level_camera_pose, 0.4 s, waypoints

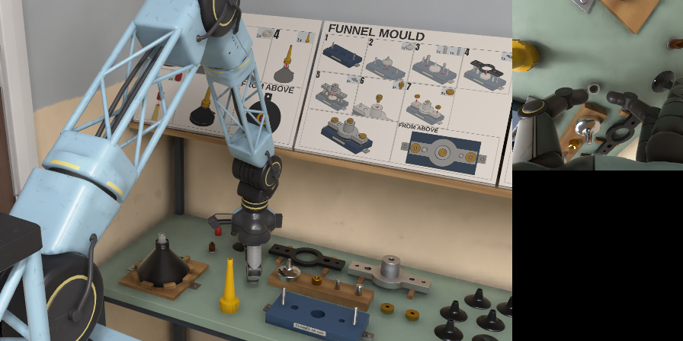R 11 751 1275, -3 99 17, -10 -17 98, 29, tips 0 -27 158, 30 125 157, 0 25 160, -30 125 157. Camera 1607, 1 37 93, 100 -3 0
R503688569497599517490483598029t500500500i500500500m500500500r500500500

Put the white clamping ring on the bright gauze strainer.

R504695568498599517490483598029i500499500r500499500
